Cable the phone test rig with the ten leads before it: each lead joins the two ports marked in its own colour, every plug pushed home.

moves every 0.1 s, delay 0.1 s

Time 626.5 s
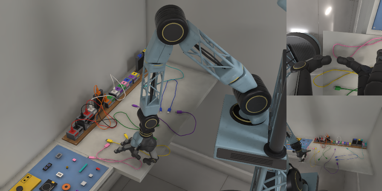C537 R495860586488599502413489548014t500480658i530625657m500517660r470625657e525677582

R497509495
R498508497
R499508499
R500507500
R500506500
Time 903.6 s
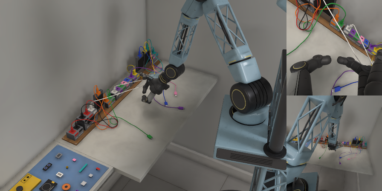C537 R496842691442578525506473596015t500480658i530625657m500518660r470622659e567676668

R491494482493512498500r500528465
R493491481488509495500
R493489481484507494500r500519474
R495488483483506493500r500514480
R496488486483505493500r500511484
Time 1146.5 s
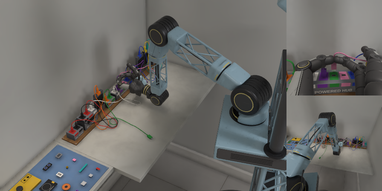C537 R463840733418493557558500582000t500489659i530590678m500507662r470592678e523730671

Ri500503499r500501499
Ri500505498r500502499
hold
Ri500503499m500481487r500502499
R501501500
R502503499500500501500
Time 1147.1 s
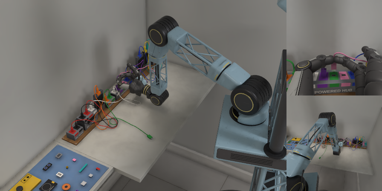C537 R463840733418493557558500582000t500488659i530594677m500507662r470593677e523730671

R504505498500499501500
R504506497501499501500
R503506498501499501500t500512492m500480486r500501499
R500505500t500515490m500477483
R499504502i500501499m500476482r500502499
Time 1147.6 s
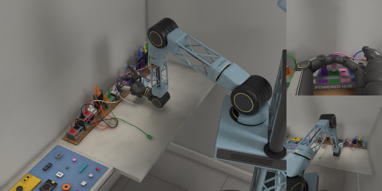C537 R464843732418491556556500583000t500488659i530594677m500507662r470594676e522734672

R498504502t500516489i500502499m500475481r500503499
R497504501i500504498m500474481r500504499
R497504502i500505498m500474480r500504498
R498503502t500517488i500505498m500473480r500504498
Rm500472479
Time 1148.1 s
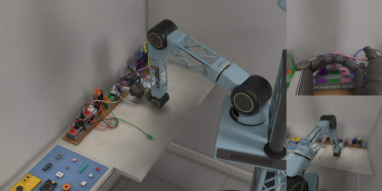C537 R463845733418491556556500583000t500488659i530599674m500507662r470599674e522736673

R500502500t500518487m500472478
hold
Rm500471477
R500501500
Rt500519486i500499500m500470476r500499500
Rt500520485i500498501m500469475r500499501
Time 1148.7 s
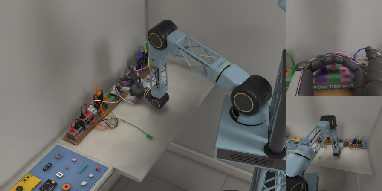C537 R463845733418491556556500583000t500489659i530599674m500507662r470599674e522736673

hold
Ri500498501m500468474r500498501
hold
R500501500500501500500t500521484i500498501m500467472r500498501
R502501499499503500500
R503502498498504499500t500522483i500498501m500466471r500498501
R503502498498505499500
R504502497498505499500t500521484i500498501m500467473r500498501
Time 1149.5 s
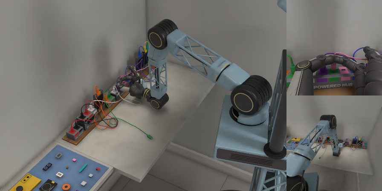C537 R464845733421493560560501580000t500489659i530597676m500507662r470596676e522735672

R504502497498504499500
Rt500522483i500499500m500466471
R503502498499501499500t500523483m500465470
hold
hold
Rt500524482m500465469
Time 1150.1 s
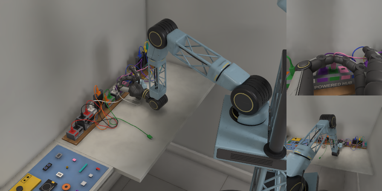C537 R464845732423493563563501578000t500489660i530595676m500507663r470595676e522734672

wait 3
R502501499t500523482i500499501m500466470r500499500
R502501499499501499500t500520485i500497502m500470475r500497501
R502501499499502499500t500517488i500494502m500474480r500495502
R502501498499504499500t500514491i500494502m500479485r500493503
R502501497499506499500t500510493m500484489
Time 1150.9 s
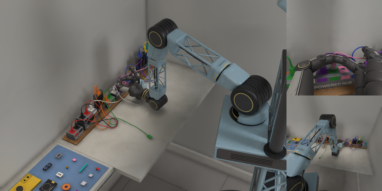C537 R464845733423493564564501577000t500489660i530592677m500507663r470594677e522734672

R502501497499509499500t500508495i500501500m500488492r500498501
R501501497499510499500t500507495i500503499m500489493r500502499
R501501497499510499500i500505498m500491494r500505498
Rt500506496i500507497r500508496
R501501499499503500500i500509496m500492495r500510495
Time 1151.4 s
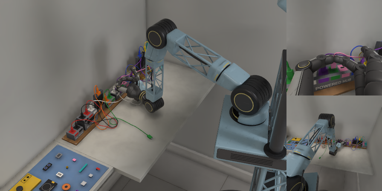C537 R465845732433494574574500567000t500488660i530593677m500507663r470592678e520733670

Ri500510495r500511495
R501501500t500505496i500510495m500493495r500510495
Ri500509495r500509495
Ri500507496r500507496
Rt500505497i500506496m500493496r500506496
